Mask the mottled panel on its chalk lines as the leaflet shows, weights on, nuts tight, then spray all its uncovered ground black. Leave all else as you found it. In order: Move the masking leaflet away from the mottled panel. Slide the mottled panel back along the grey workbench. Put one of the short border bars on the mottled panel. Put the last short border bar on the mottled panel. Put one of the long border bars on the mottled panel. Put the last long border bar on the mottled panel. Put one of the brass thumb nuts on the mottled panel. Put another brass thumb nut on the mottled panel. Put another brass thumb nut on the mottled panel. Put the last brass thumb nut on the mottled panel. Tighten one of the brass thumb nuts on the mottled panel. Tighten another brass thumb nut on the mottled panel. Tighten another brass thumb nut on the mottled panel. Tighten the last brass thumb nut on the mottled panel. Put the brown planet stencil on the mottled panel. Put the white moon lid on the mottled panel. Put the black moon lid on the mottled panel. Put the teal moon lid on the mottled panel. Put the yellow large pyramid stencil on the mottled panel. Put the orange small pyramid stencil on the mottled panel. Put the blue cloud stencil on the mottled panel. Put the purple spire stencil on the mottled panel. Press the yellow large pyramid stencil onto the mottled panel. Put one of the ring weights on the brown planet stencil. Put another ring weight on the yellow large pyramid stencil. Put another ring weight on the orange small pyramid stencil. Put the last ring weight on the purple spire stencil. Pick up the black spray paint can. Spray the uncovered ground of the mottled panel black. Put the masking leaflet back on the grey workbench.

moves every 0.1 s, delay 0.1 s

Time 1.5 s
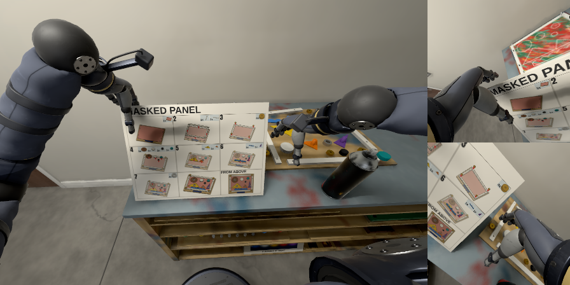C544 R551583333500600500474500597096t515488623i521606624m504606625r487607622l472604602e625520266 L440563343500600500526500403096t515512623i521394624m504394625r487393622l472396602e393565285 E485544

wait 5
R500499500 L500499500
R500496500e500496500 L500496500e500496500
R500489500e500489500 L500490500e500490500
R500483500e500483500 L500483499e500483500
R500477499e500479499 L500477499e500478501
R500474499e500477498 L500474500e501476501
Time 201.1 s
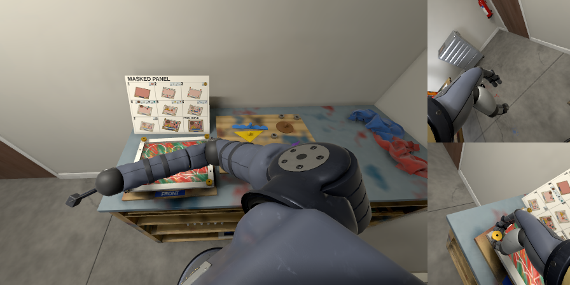C549 R412642318499600500444499583019t516529624i524563626m506563624r490543556l478542551e500603331 L340577243507600498598493479052t515487624i524420625m506420625r490460566l479460559e380545162 E454549

R500489500
R500495500
hold
hold
Rt499510498i500496499
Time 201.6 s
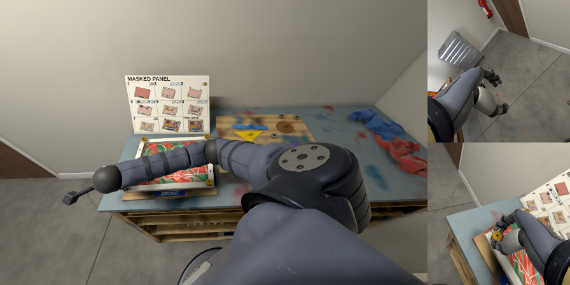C549 R412639318500600500444500583019t516529624i524563626m506564625r490543556l478542551e500602331 L340577243507600498598493479052t515487624i524420625m506420625r490460566l479460559e380545162 E454549

hold
hold
hold
hold
hold
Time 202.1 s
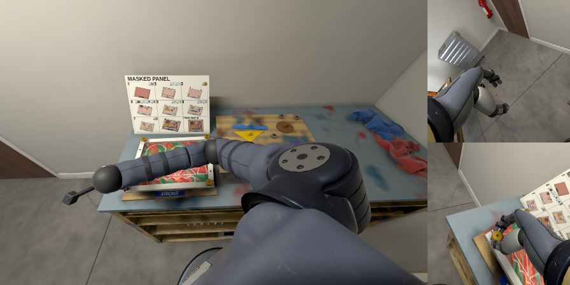C549 R412639318500600500444500583019t515529624i524563626m506564625r490543556l478542551e500602331 L340577243507600498598493479052t515487624i524420625m506420625r490460566l479460559e380545162 E454549

R501503500
R501506500
R501507500
R500506500
R500507500
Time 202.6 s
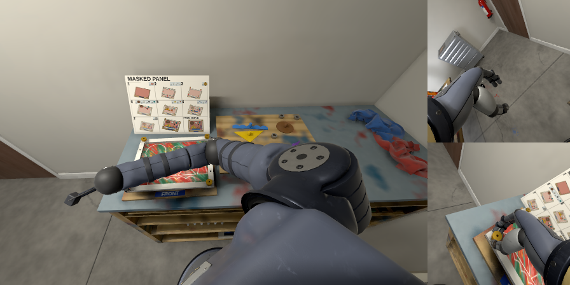C549 R413641318500600500444500583019t515529624i524563626m506564625r490543556l478542551e500602331 L340577243507600498598493479052t515487624i524420625m506420625r490460566l479460559e380545162 E454549

R500508499
hold
R500502499
Rt502509497
hold
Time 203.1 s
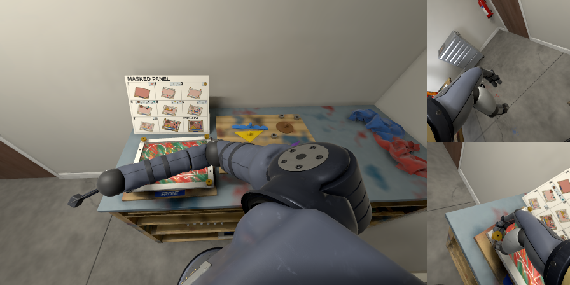C549 R413643318500600500444500583019t514530624i524562625m506564625r490543556l478542551e501603330 L340577243507600498598493479052t515487624i524420625m506420625r490460566l479460559e379545162 E454549

hold
hold
hold
hold
Rt503509498i499497499
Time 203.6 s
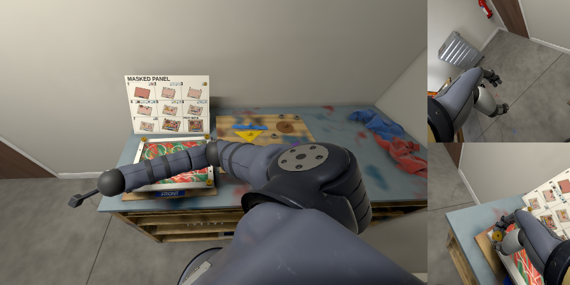C549 R413643318500600500444500583019t514530624i524562625m506564625r490543556l478542551e501603330 L340577243507600498598493479052t515487624i524420625m506420625r490460566l479460559e379545162 E454549

hold
hold
hold
hold
R500500500
